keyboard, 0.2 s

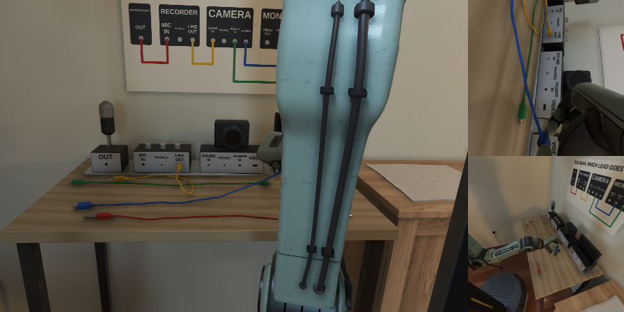R 148 299 862, 41 64 65, -79 -11 60, 5, tips 22 37 129, 24 71 129, 8 52 86, -13 49 76. Base. Camera 1163, 1 30 95, 100 -3 0

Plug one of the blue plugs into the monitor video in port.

> d16 r7 w10 q9 x5 thumb 0 3 -1 index 0 -2 1 middle 0 0 -1 ring 0 0 -1
